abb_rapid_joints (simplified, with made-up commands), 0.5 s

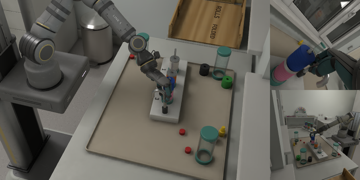R joints -67 45 -67 113 -14 12 69, 557 -8 107, 21 -21 -95, 78 -55 29, 4, tips 14 29 104, 21 44 105, 5 48 105. Torso joints 474. Base. Camera 687 -839 969, -20 68 -70, 96 28 0
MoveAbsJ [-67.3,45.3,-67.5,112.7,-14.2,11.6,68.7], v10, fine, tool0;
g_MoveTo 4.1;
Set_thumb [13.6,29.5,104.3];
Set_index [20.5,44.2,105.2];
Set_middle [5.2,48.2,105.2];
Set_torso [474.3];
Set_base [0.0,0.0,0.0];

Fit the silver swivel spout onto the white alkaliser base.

MoveAbsJ [-67.4,45.6,-67.6,112.9,-14.1,11.1,69.0], v10, fine, tool0;
g_MoveTo 20.2;
Set_thumb [13.5,19.6,104.4];
Set_index [21.1,57.5,105.1];
Set_middle [5.2,58.4,105.4];
